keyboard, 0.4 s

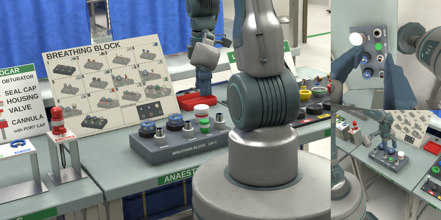R 83 486 1491, 0 100 0, 11 0 -99, 54. Base. Camera 673, -2 34 94, 100 6 0

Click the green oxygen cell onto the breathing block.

> d2 r14 s7 z15
